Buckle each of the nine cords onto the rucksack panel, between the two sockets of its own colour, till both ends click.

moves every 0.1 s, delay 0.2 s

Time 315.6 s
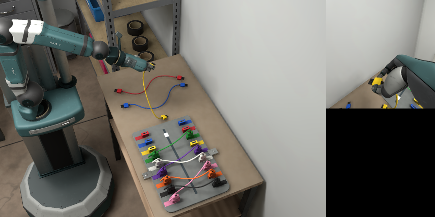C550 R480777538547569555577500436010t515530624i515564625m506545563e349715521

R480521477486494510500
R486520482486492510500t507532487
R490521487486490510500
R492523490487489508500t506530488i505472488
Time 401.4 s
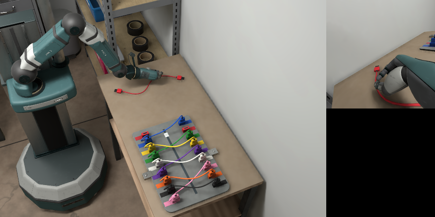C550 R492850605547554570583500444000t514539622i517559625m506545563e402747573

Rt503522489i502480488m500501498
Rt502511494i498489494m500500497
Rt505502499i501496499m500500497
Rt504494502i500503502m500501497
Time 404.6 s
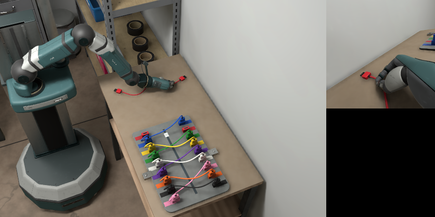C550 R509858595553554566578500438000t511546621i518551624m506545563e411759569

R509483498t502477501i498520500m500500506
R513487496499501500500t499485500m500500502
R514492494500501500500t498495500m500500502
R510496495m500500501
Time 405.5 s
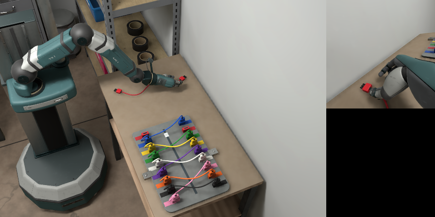C550 R515852592554554565577500436025t515519625i515574625m506543574e410756567

R504505506500499500500
R509510512
R511512514500498500500
R510511513
R508509512500499500500
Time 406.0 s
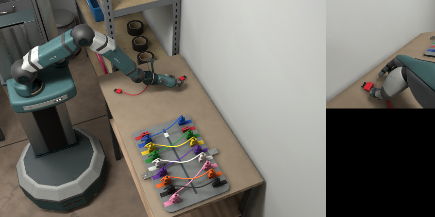C550 R517854595553554565578500437025t515519625i515574625m506543574e411759568

R507508510500499500500
R506506508
R504504505500499500500
R502501503
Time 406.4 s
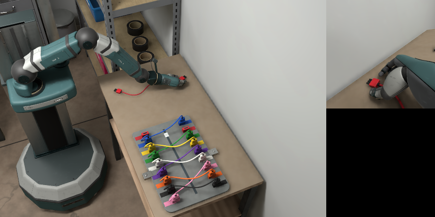C550 R521858600551554567579500439025t515519625i515574625m506543574e414765571

R500501501
R500501500
Rt500507499i500495500
hold
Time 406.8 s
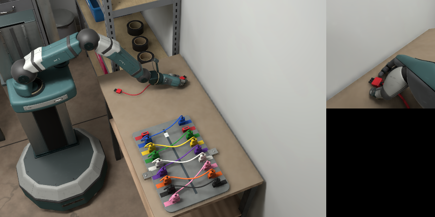C550 R522859602551554567580500440025t516520625i515574625m506543574e414767572

Rt499506500
Rt499504500i500495500
Rt499503500i500495500
Rt499504500i500495500
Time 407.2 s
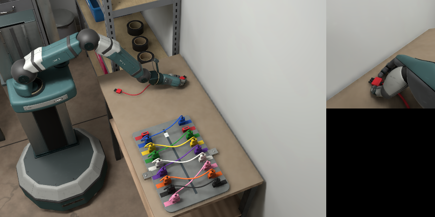C550 R522859602551554567580500440017t516526624i516570625m506543574e414767572

Rt499504500i500495500
Rt499500500i500499500
Rt500512496i501487496m500500499
Rt501524491i503476491m500500497
Rt502528489i504473489
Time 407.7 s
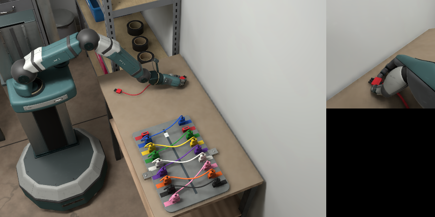C550 R522859602551554567580500440013t516527625i516567626m506543574e414767572

Rt502523492i504477491m500500497
Rt503525490i505473489m500500497
Rt503528488i506471487m500500497
Rt503530487i506469486m500500497
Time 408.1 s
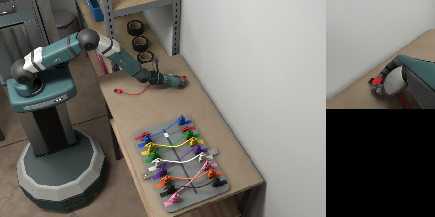C550 R522859602551554567580500440009t516530624i515565625m506544571e414767572

R499499500m500500497
R496490499t503529488m500500497
R492478497t502527490i505472488m500500497
R487465496499500500500t502519493i504479492m500500497
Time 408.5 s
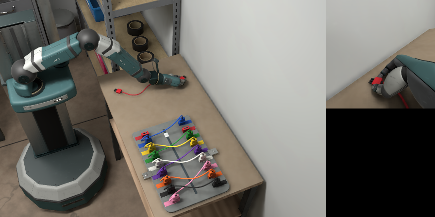C550 R522859602551554567580500440009t516530624i515565625m507544567e414767572

R482457495t501512497i502486496m500500497
R478452494499500501500t502514496i501484495m500501498
R475451493499500501500t502518494i502481493
R471451492498500502500t503522493i503478492
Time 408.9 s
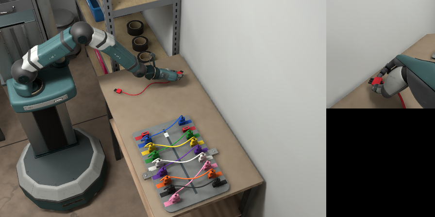C550 R517846600551555566580499440010t515530624i516565625m507544564e408754570

R469453491t503525491i504475490
R468454491498500501500t503528489i504473488
R467456491498500501500t504530487i504470486
R466456490498500502500t505530488i500470486
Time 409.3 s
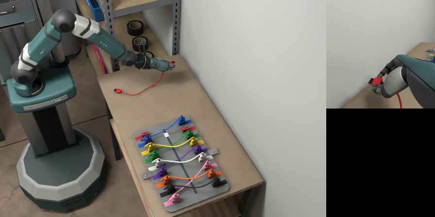C550 R504825596550557565580500440010t516530624i517565625m507545562e392736567

R465456490t508529488
R465456491499500501500
R465456491498500501500
R465455490498500502500
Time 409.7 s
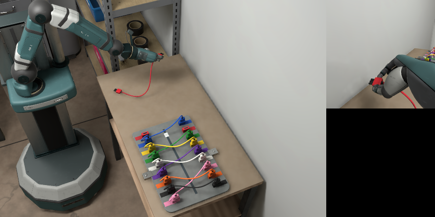C550 R490806591549560564580500439010t514530624i515564625m507545562e372723562

R465455490
R466455490499500502500
R469455489498500502500
R473452488498501501500
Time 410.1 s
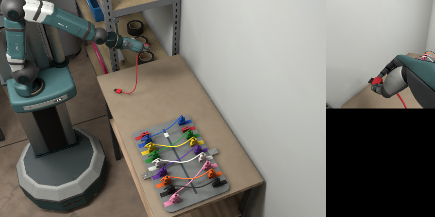C550 R475787587548562562579500439010t517530624i515564625m507545562e348716558

R479451487499502501500
R497452485499503501500
R517457482499504501500
R535469480500505500500t502528489i505473489
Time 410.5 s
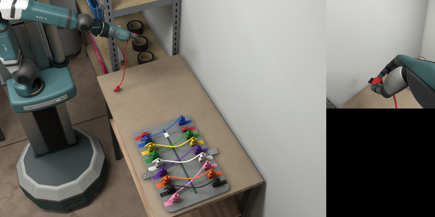C550 R463767581548564560578500438010t518530624i515564625m507545562e328716556

R545479480500505500500t500521493i503480493m500501499
R550486479500505500500t500520493i503481493
R551490479500505499500t501523492i504477492
R548492480500504499500t502526490i505474490m500500501
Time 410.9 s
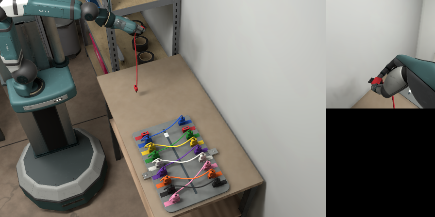C550 R475753574551565557574500433010t517530624i515564625m507545562e337715557

R542493481500504499500t502529488i505471487
R533495485t503530488i504469486
R523497489500502499500t506529488
R511498494t509526490i501472488
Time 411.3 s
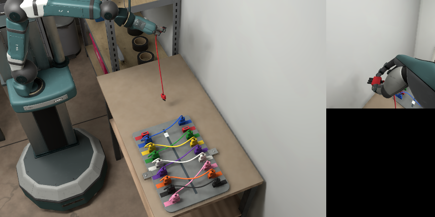C550 R496749565554565553570500429009t514531623i523564626m507545562e357718557

R503499497t507520493i504480493m500500499
Rt503513496i502487496
hold
hold
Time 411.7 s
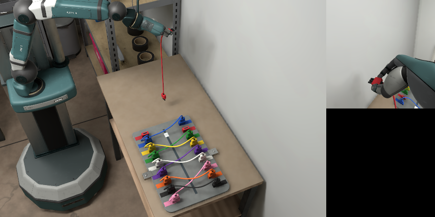C550 R502748563555565552569500427011t518529624i515564625m507545563e363719556

R500515500t500513496m500500501
R500531500
R500538500
R500536500
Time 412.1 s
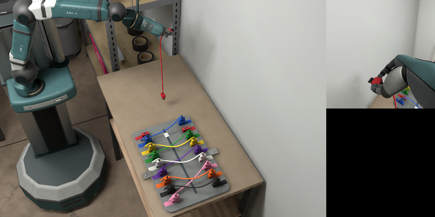C550 R502751562556564552569500427011t518529624i515565625m507545562e363719556

R499532500
R498527499
R491518494500501501500
R482510488499502501500t499513497
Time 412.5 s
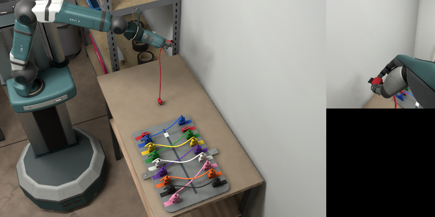C550 R502766563556564552569500427011t518529624i515565625m507545563e365720556

R471507481499503501500
R463509476499504502500
R458511473498505502500t500516495i502485495
R456512471497505503500t501519494i503482494
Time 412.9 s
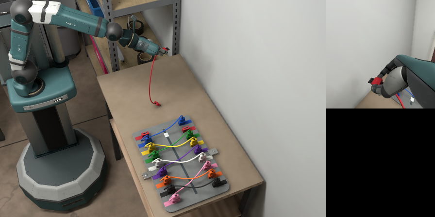C550 R495772558557565550567500426011t517529624i515565625m507545563e359718556

R456515471496504505500t502522492i504479492
R458517471494503506500t502525491i504476490
R460521472492501509500t503528489i505473488
R462525474490498511500t503530488i506470487
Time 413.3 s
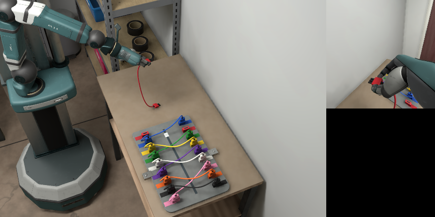C550 R476778546557569544562500421011t516529624i515564625m507545563e344716556

R468527477489496513500t503531487
R474528480488493514500
R481528485488491513500
R486527489489490511500
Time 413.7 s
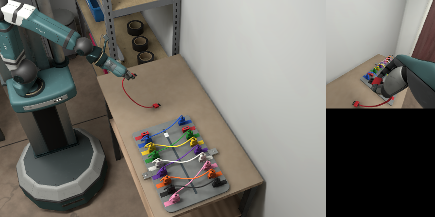C550 R460789535545582535563498423010t516530624i515564625m507545563e336715557

R491526493489488510500
R496525496489487508500t502527489i505472488
R500523499489486507500t501520493i504479492m500500499
R502522501489486506500t500512497i502486496
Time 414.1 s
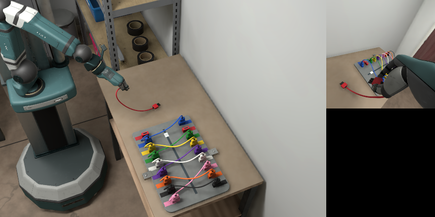C550 R453801530526593525575497434010t516530624i515564625m507545563e339715556

R504522503490485506500
R505522504490485505500
R505521504490485505500t502514496i502487496m500500501
R504521503490485505500
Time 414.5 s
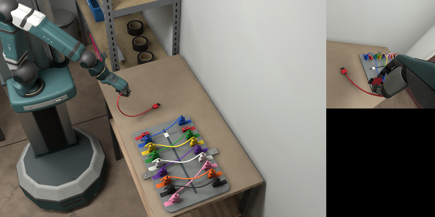C550 R453811530512598514588496452011t515529624i515564625m507545562e347716554

R505520501490485504500
R507519500490485503500
R509517497489485502500
R510516494489485502500
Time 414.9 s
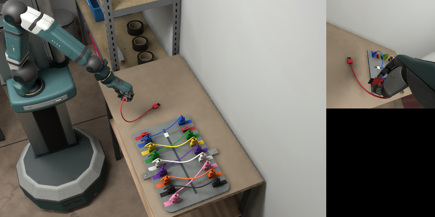C550 R455821530503600500596497474011t515529624i515564625m507545563e355717552

R512514491488486502500
R513511488488486501500t502516495i502485495
R514509484487487500500t502519494i503482494
R516507482487487499500t502522492i503479492
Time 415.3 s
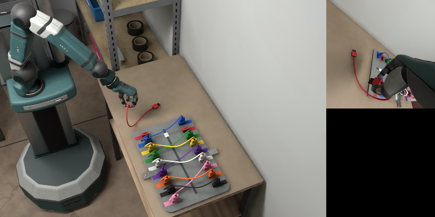C550 R459828527501599483600498496011t515529624i516564625m507545563e363720550

R517507481486487499500t503525491i504476491
R516507481486487499500t503528489i504473488
R516508481486488499500t504531487i506470486
R515510481486488500500
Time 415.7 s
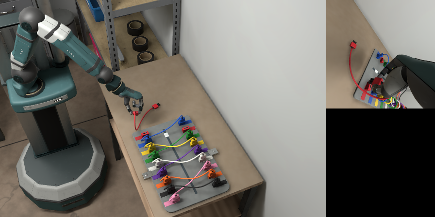C550 R466831519506593465599499517011t516530624i515564625m507545563e371723547

R514516482487489500500i499470486
R511521486489492500500t508530488
R506521492494495500500
R502518497t504524491i504477491
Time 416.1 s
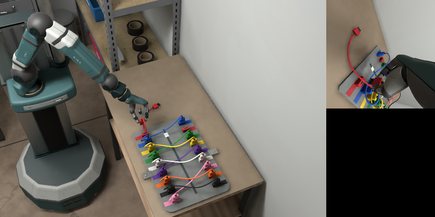C550 R473836511514584448594505534010t514530624i515564625m507545563e379727544

R500511500t501517495i502484495m500500499
Rt500513496i502488496
hold
Rt500514496i502487496
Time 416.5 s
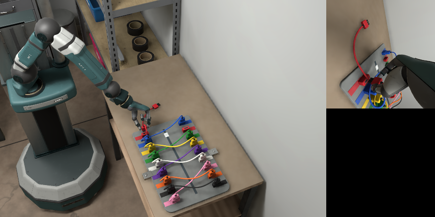C550 R475843508516582444593507537011t518529624i516564625m507545563e384731542

hold
R500496501501501499500
R501489503504503498500
R503481505507506497500
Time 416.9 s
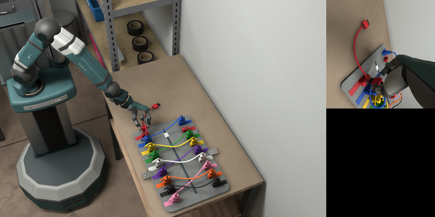C550 R475843508516582444593507537011t517529624i515565625m507545562e384731542

R504474507510509495500
R505468509512510494500
R505466511513511494500
R505467513514511494500
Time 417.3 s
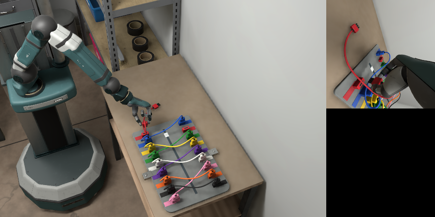C550 R476836511516586451596499529011t517529624i515565625m507545562e380728544

R506468514514511494500
R506470515514511494500
R507472516514511494500
R507474516515511494500
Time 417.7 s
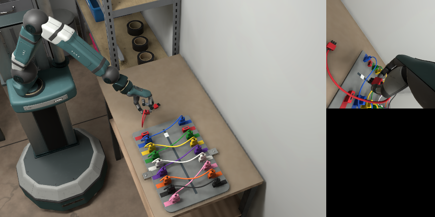C550 R478822517517592466598486511011t517529624i515565625m507545562e373724547

R507475517515510494500
R507475518515510494500t499513496m500500501
R508476518515510494500
R508476517515510494500t500517495i503483495
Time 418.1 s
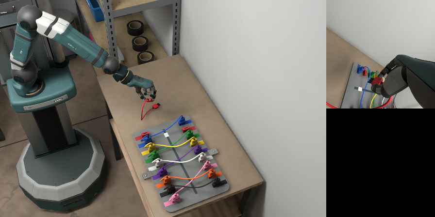C550 R482810524522596484597477491011t517529624i515565625m507545562e368721549

R507476517515509494500t501520493i503480493
R507477518516509495500t502523492i504477491
R507477518516509495500t503526490i505474489
R507477518516509495500t502523492i504477491
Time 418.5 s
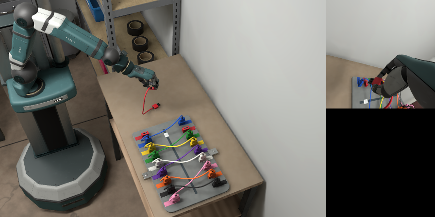C550 R485800532529596502592473471011t516529624i515565625m507545563e364720551

R506477518516509495500t502526490i503474489
R507476518516508495500t504529488i502471487
R507476518517508495500t505530488i504470487
R507478518517508496500t505527490i504473489
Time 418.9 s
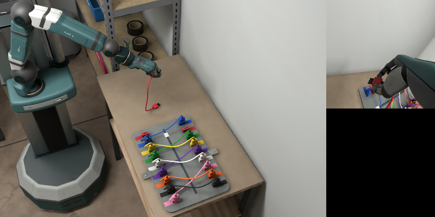C550 R488790541538590520585475453010t515530624i517564625m507545563e361719553

R507478518517508496500t505530487i506470487
R507476519517508496500t504528489i505473489
R507474518517507496500t504531487i506471487
R507470518516507496500t503527489i505473489
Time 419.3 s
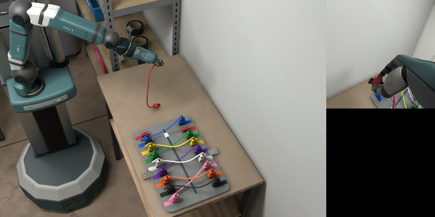C550 R492779549547581536576484437010t516530624i515564625m507545563e360718554

R508463518515506497500t503530488i506470487
R509458515512504498500
R511457512506501499500
R513463510
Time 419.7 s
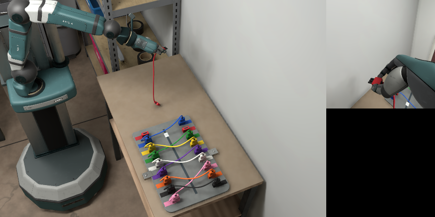C550 R496765557555567549568497427010t516530624i515564625m507545563e358718555

R513475508500498500500
R511485507
R505494504t503528489i505472488
Rt502521493i504479493m500500499
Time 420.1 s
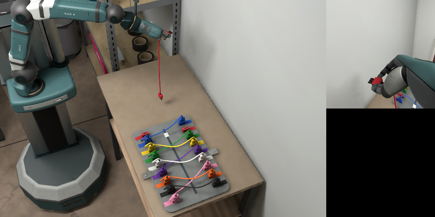C550 R501750561556564552568500427010t516530624i515564625m507545563e362719556

Rt501513496i502486496
Ri500487496
hold
R500510500i502486496m500500501
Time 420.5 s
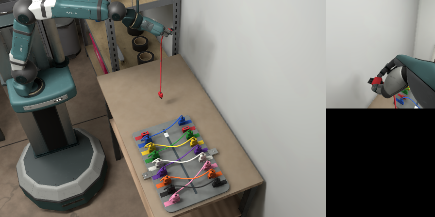C550 R502748562556564553569500427011t516530624i516565625m507545562e363719556

R500525500
R500536500
R500537500
R500534499
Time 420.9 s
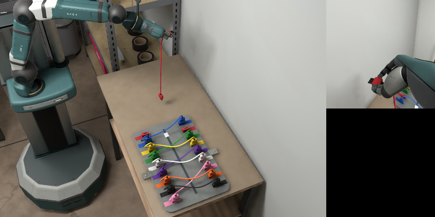C550 R502753563556564553569500427011t516529624i515565625m507545562e363719556

R499529499
R493521495
R484511490499501501500
R473507483499503501500
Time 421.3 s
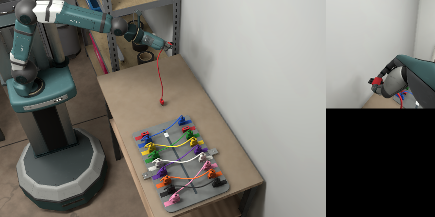C550 R502768562556564553569500427011t516530624i515565625m507545563e365720556

R465509477499504502500
R459511472498504503500
R456512471497505503500t502515496i503484495
R455514471496504504500t502519494i503480493
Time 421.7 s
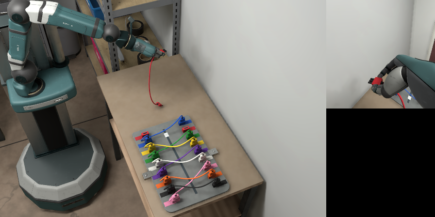C550 R492773556557566550566500425011t516530624i515565625m507545563e356717555

R456517471495503506500t502522492i504477491
R459521471492501508500t502525491i504474490
R461525473490499511500t503528489i505472488
R466528476489496513500t504530488i506470487
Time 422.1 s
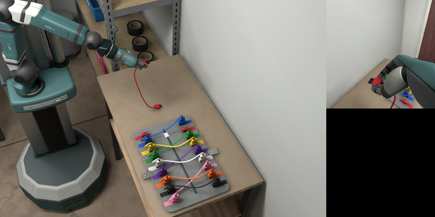C550 R473779544556571543561499421011t516530624i515565625m507545563e342715556

R472529479488494514500
R479528484488491513500
R485527488488490512500
R491526492489488510500
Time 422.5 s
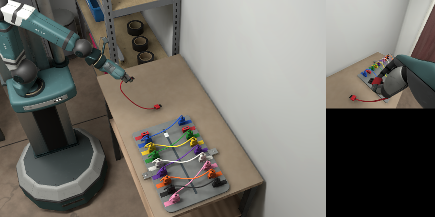C550 R458792533541585533566498424010t516530624i515564625m507545563e336715557

R496526496489487509500t502526490i505474489
R500524499489486507500t501519494i503481494m500500499
R502523501489485506500t500513496i502487496
R504522503489485506500
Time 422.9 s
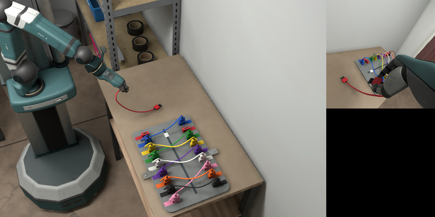C550 R452804530522595523578497438010t516530624i515564625m507545563e341715556

R505522504490485505500
R505522504490485505500m500500501
R505521503490485505500
R506520501490485504500
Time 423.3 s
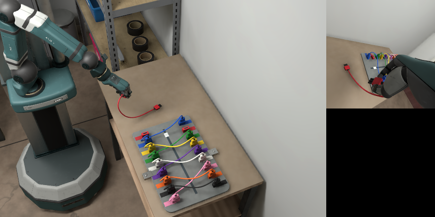C550 R453814530509599510590496457011t516529624i515565625m507545562e349716554

R507519500489485503500
R508517497489485503500
R509515494488485502500
R511513491488485501500
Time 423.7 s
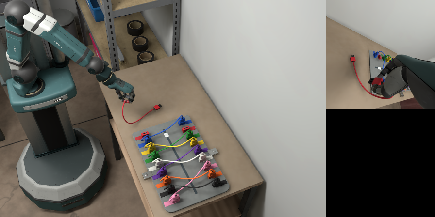C550 R456823530502600496598497480011t516529624i515565625m507545563e357718552

R513511488487486500500i502485495
R515509485487487500500
R516507483487487499500t501517495i503482494
R516507482486487499500t502521493i504479492
